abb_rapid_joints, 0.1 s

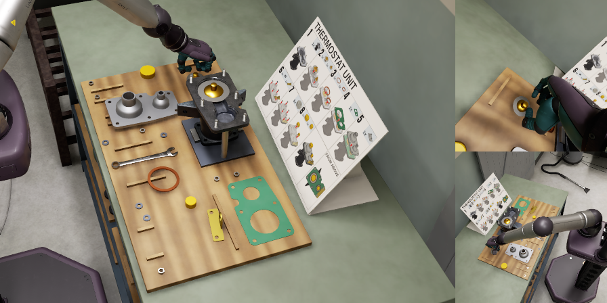R joints -49 69 -30 80 34 6 11, 631 270 859, 0 0 -100, 100 1 0, 14, tips 17 27 106, 17 67 107, 6 43 74, -10 40 66, -21 39 60. Torso joints 782. Base. Camera 175 -1045 2104, 26 61 -75, 94 -35 5
MoveAbsJ [-48.5,69.0,-30.3,79.8,34.0,6.1,10.7], vmax, fine, tool0;
g_MoveTo 13.8;
Set_thumb [17.3,26.7,106.3];
Set_index [17.2,67.5,107.4];
Set_middle [6.3,43.4,74.0];
Set_ring [-10.0,40.4,65.9];
Set_little [-21.2,38.8,59.5];
Set_torso [782.0];
Set_base [0.0,0.0,0.0];

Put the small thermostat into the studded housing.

MoveAbsJ [-48.3,70.1,-29.9,79.2,34.2,5.5,10.9], vmax, fine, tool0;
g_MoveTo 14.3;
Set_thumb [17.3,26.1,106.1];
Set_index [17.2,68.2,107.3];
Set_middle [6.3,43.5,74.1];
Set_ring [-10.1,40.5,65.8];
Set_little [-21.2,39.2,59.3];
Set_base [-0.1,0.1,0.0];
